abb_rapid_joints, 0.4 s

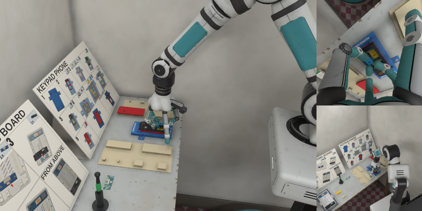R joints 10 31 112 -1 37 -20, 544 -84 794, 0 -1 -100, 98 19 0, 21, tips 0 -18 132, 104 -34 136, 11 15 132, -11 15 132, -106 -34 136. Torso joints 598. Camera 332 740 1439, 22 -81 -55, -95 -30 5
MoveAbsJ [9.7,31.3,111.9,-0.6,36.8,-20.1], vmax, fine, tool0;
g_MoveTo 20.7;
Set_thumb [0.0,-18.0,132.3];
Set_index [104.3,-34.0,136.0];
Set_middle [11.0,14.7,132.1];
Set_ring [-10.9,15.1,132.2];
Set_little [-105.8,-34.2,135.5];
Set_torso [598.1];

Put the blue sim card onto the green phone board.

MoveAbsJ [9.9,31.9,111.8,0.4,36.4,-21.3], vmax, fine, tool0;
g_MoveTo 17.9;
Set_thumb [0.0,-17.2,131.5];
Set_index [104.7,-34.3,135.8];
Set_middle [9.9,14.3,131.9];
Set_ring [-10.4,14.6,131.5];
Set_little [-107.9,-34.8,134.4];
